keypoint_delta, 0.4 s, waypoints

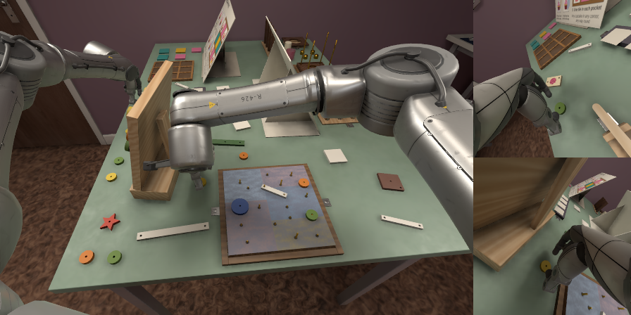R -101 482 392, 0 100 0, -5 0 100, 23, tips 15 23 122, 17 77 123, 7 47 80, -11 44 71. L -392 483 787, -1 100 0, 4 0 -100, 23, tips 15 -23 122, 17 -77 123, 7 -47 80, -11 -43 71. Base. Head 12 46. Camera 515, 0 72 69, 100 0 0

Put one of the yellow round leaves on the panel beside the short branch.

R501532500500499495499500504t500500500i500500500m500500499r500500500 L500500500500500504500500495t500500500m500500500r500500499
